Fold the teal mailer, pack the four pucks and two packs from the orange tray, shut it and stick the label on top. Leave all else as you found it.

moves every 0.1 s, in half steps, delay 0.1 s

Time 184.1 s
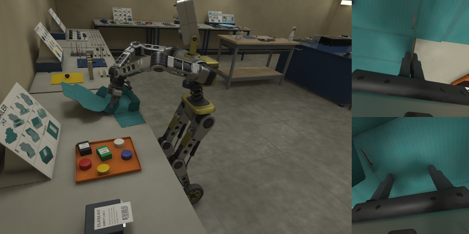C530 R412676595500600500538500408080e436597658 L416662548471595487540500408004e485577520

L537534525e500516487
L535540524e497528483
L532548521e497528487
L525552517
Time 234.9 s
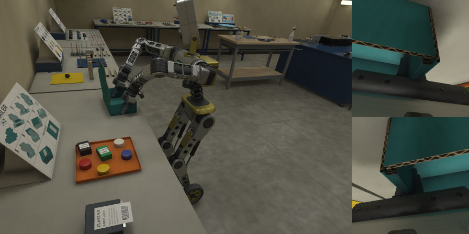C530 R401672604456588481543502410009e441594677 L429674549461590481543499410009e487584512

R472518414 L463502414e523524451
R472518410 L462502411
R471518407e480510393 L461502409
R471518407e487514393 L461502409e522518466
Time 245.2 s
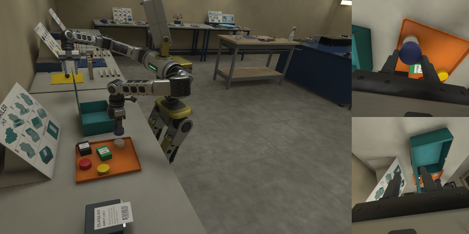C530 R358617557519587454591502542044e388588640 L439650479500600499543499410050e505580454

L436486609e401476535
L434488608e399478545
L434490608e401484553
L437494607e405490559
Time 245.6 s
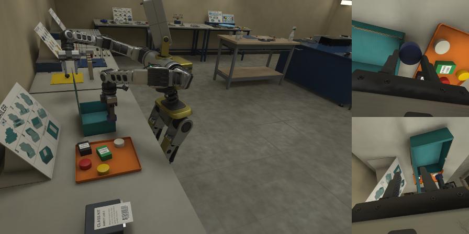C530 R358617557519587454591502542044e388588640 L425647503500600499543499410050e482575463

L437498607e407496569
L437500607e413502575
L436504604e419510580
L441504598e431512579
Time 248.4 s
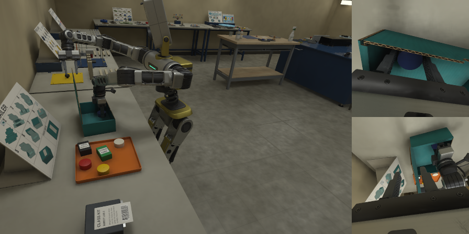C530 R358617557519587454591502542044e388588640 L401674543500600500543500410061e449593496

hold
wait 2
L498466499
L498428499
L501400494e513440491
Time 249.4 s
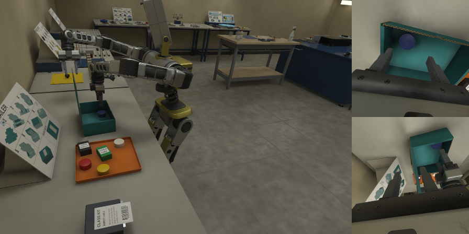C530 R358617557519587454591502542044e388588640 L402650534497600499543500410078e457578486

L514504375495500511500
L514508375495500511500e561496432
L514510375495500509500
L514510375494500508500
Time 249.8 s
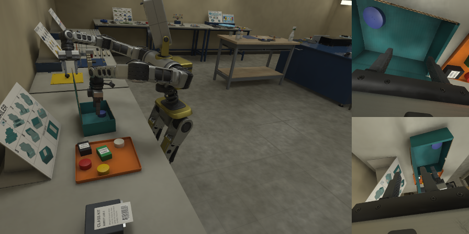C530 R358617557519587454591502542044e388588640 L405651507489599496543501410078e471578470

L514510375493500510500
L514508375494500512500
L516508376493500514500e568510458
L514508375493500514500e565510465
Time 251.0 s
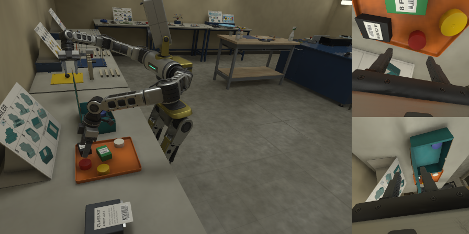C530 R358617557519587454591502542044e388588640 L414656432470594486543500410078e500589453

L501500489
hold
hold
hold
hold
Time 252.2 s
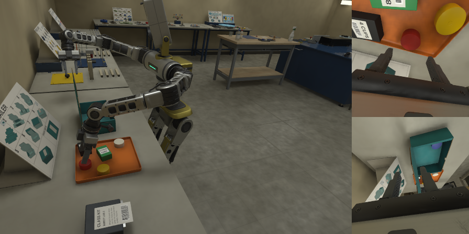C530 R358618557519587454591502542044e388588640 L414664431470594485543500410078e498592453

L501550503
L502536501
L500518500
L500506500499500502470
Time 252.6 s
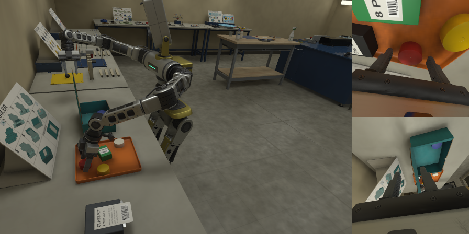C530 R358617557519587454591502542044e388587640 L414673431470594485543500410078e496596453

hold
L500498500500500500500
hold
hold
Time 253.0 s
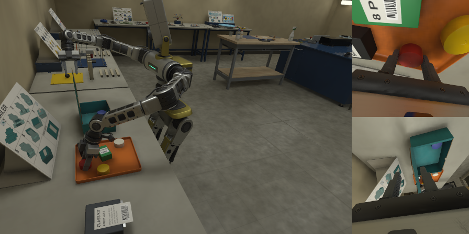C530 R358617557519587454591502542044e388587640 L414674431469594485543500410050e496596453

L500498500500500500497
hold
L500494500500500500495
L500464500
L501432507
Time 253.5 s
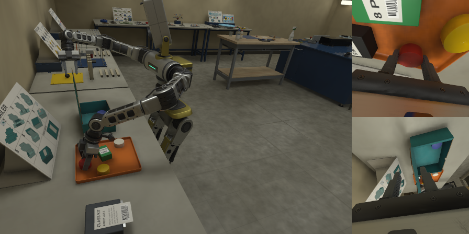C530 R358617557519587454591502542044e388587640 L413670431469594485543500410050e497594453

L499412533
L496410565501500498500
L494432596502500496500
L492460617502500496500e487460512
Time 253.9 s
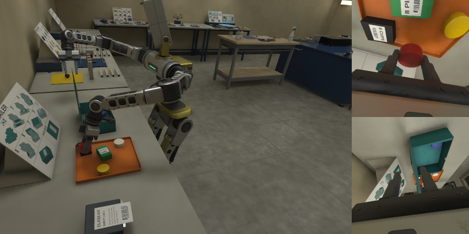C530 R358617557519587454591502542044e388587640 L413653444470594485543500410050e500585454

L492476626502500496500
L493480629503500495500
L493482629
L493486629502500496500
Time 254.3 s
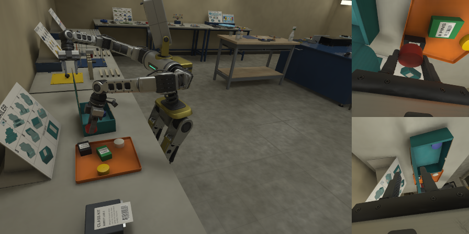C530 R358617557519587454591502542044e388588640 L411648472472595486543499410050e493578457

L493490629e442472535
L491494628504502497500e436474542
L491498628504502497500
L493500629504500497500
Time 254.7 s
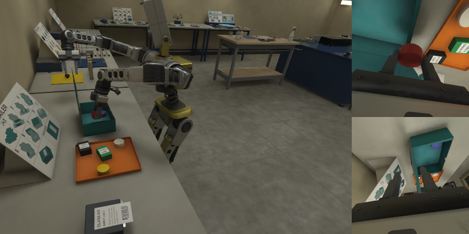C530 R358617557519587454591502542044e388587640 L409646500474596487543500410050e479573466

L494502618502500496500
L494504605502500496500
L495504585
L496502565
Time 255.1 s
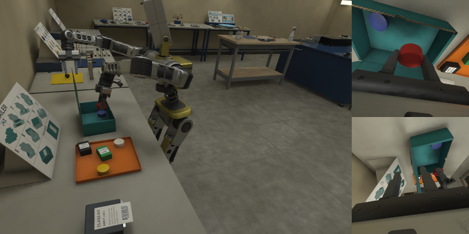C530 R358617557519587454591502542044e388587640 L408647523476596488543500410050e466572478

L498502535
hold
L500500500
hold
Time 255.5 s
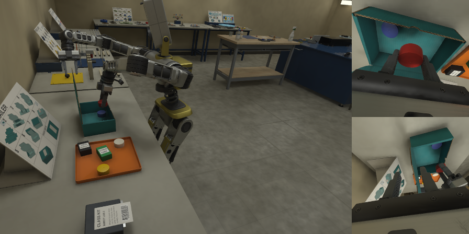C530 R358617557519587454591502542044e388587640 L408647527476596489543500410050e464572480

L500504500501500498500
L500526500e494508504
L500554500e486522506
L500572500e482534504
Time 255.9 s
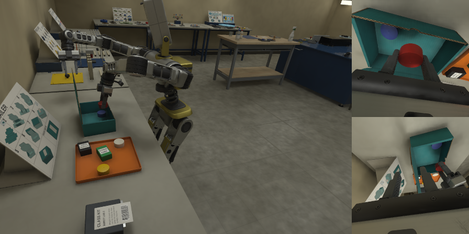C530 R358617557519587454591502542044e388588640 L408653528477597489543500410050e462575481

L498578499e481538506
L498572499
L500560500
L502546501
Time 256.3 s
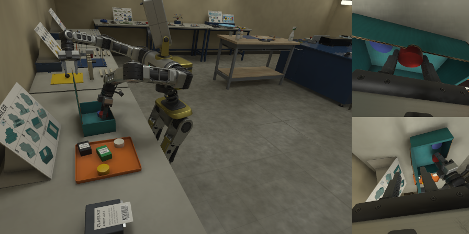C530 R358617557519587454591502542044e388588640 L408669528477597489543500410050e459583482

L502532501
L502518501
L502510501500500500510
L502502501
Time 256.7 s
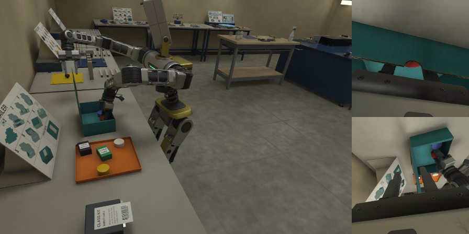C530 R358617557519587454591502542044e388588640 L408674528477597489543500410060e458586483

hold
L500498500
hold
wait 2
L500464500
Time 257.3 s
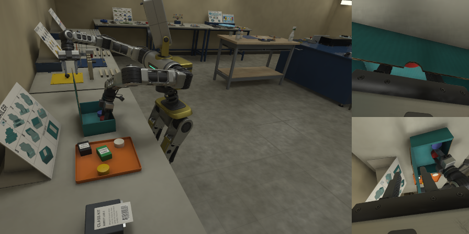C530 R358617557519587454591502542044e388588640 L408674528477597489543500410060e458586483

L501428498
L504402493
L509396487500496500517
L521424468504480497500
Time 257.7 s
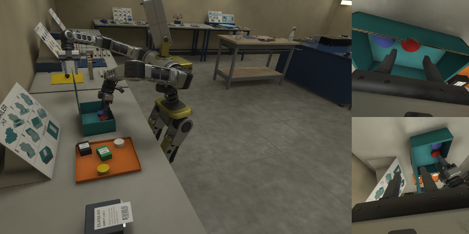C530 R358617557519587454591502542044e388588640 L409654526477597489544500410060e463575480

L534466446509460496500e542478465
L546496422512444495500e554490451
L557510405513434493500e566502441
L562516399513432493500e575510440
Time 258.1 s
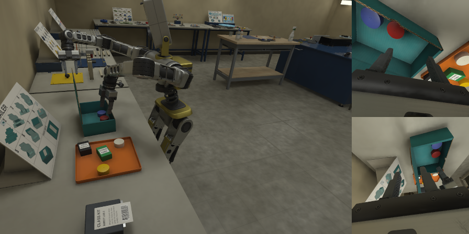C530 R358617557519587454591502542044e388587640 L419651511485598489575504434077e476572469

L564516400513432493500e583512443
L563514402513432491500e583516450
L560514403513434491500e584516458
L556514407511438492500
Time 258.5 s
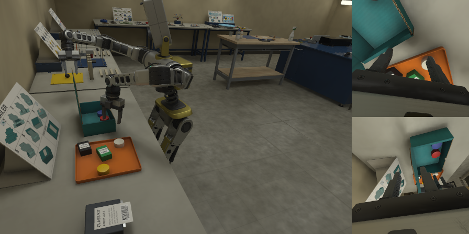C530 R358617557519587454591502542044e388588640 L432654489495600494598504480077e494576458

L551512416510444494500
L542510431507454495500
L532508449506466496500
L517504471504482497500
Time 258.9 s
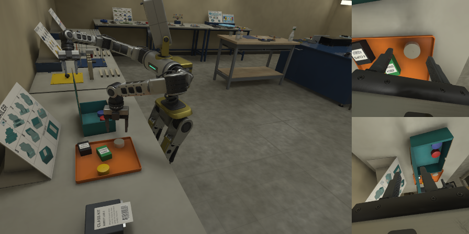C530 R358617557519587454591502542044e388588640 L442656474499600500599501515077e508580453

hold
L500500500
hold
L500504500
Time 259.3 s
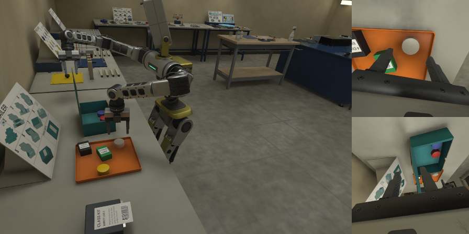C530 R358617557519587454591502542044e388588640 L443657473500600500598500518077e509580453

L499528502
L499552502
L499564502e488536494
L500562500e489536495
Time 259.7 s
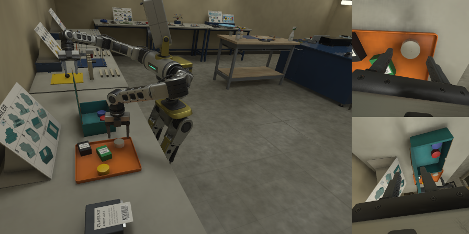C530 R358617557519587454591502542044e388587640 L442666473501600500598499518077e506585452

L500550500499498502500e490526497
L500536500
L500518500
L500506500500500500471
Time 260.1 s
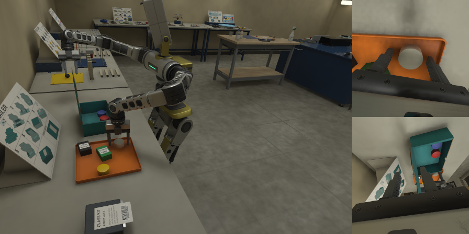C530 R358617557519587454591502542044e388587640 L443674473500600500598500518077e505589452

L500498500
hold
hold
hold
L500460500500500500495
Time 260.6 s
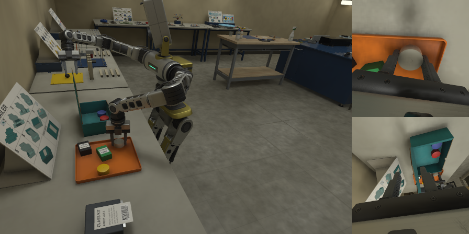C530 R358617557519587454591502542044e388587640 L443674473500600500598500518050e505589452

L496422504500502500500
L485408521500512500500
L472414542501526498500
L455434562501546498500
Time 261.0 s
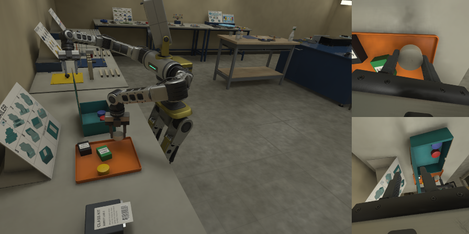C530 R359617557519587454591502542044e388587640 L440658476500600500599500512050e505582453

L442458578500564500500e423472528
L433474592500574500500e407478538
L428480598500576500500e404488543
L425486603500574500500e399498554
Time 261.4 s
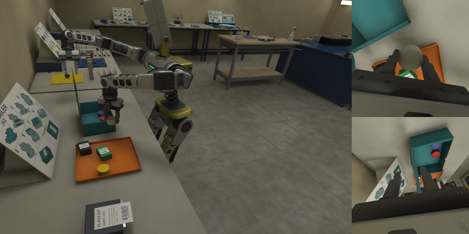C530 R358617557519587454591502542044e388588640 L427649494501600500593499464050e485577461

L424490605502572501500e400502564
L429496601501568503500
L434500590501560503500
L447504574500548500500
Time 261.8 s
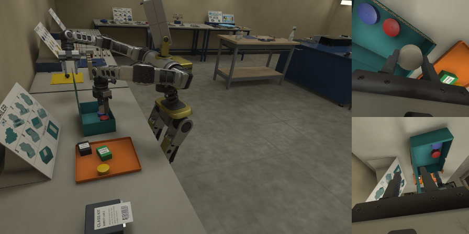C530 R358617557519587454591502542044e388588640 L411648516500600500562500422050e466579475

L459504555500536500500
L477502528501520503500
L494500508
L500500500
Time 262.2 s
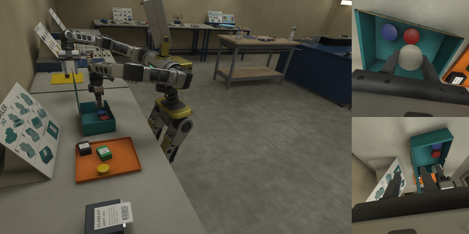C530 R358617557519587454591502542044e388588640 L404648526500600500543500410050e460581481

hold
L496504498
L482524491
L466546483
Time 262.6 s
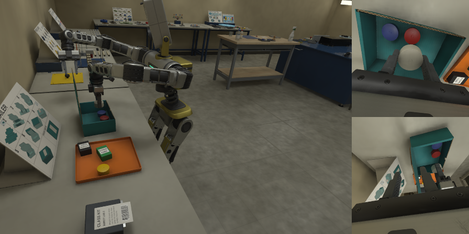C530 R359617557519587454591502542044e388588640 L403649526500600500543500410050e459583482

L463566481
L468576484
L482574491
L495566497
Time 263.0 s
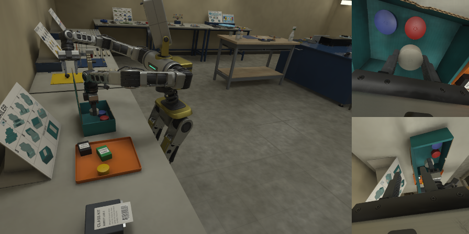C530 R358617557519587454591502542044e388588640 L396664522500600500543500410050e455593485

L500552500
L500536500e495514506
L499518502
L500506500500500500510
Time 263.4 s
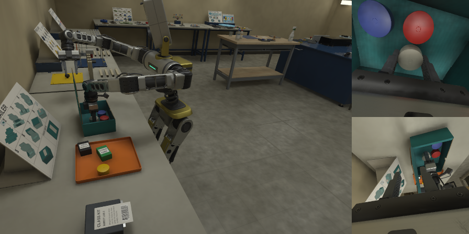C530 R358617557519587454591502542044e388587640 L396674522500600500543500410050e454596486

L500500500
L500498500
L500496500
L500498500
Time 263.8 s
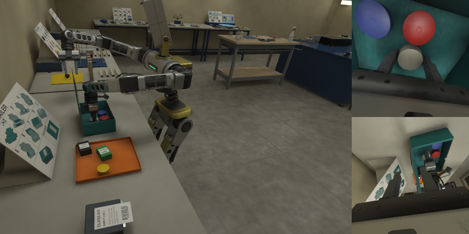C530 R358617557519587454591502542044e388587640 L396674522500600500543500410060e454596486

hold
hold
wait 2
L500464500
L501424498
